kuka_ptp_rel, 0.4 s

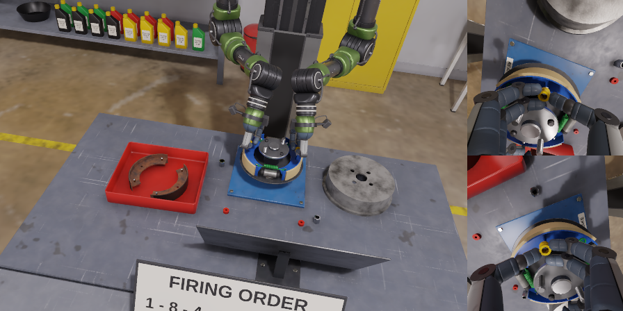R joints -30 -9 108 -26 -73 -133, 415 -76 977, -6 2 -100, -96 26 6, 7, tips 0 -13 129, 12 13 131, -12 7 130. L joints -30 -9 109 -25 -73 -134, 413 73 977, -6 -2 -100, 97 24 -6, 6, tips 0 13 129, 12 -13 131, -12 -6 130. Torso joints 821. Base. Camera 1408 -45 1821, -74 -6 -67, -15 99 7

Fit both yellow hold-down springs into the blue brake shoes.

R: PTP_REL {A1 -0.37, A2 0.12, A3 -1.84, A4 -0.40, A5 1.39, A6 1.14}
R: GRIP(4.4)
L: PTP_REL {A1 0.10, A2 0.04, A3 -1.95, A4 -0.22, A5 1.77, A6 0.77}
L: GRIP(3.8)
L: SET_index({index_x 0.0, index_y 1.8, index_z 0.2})
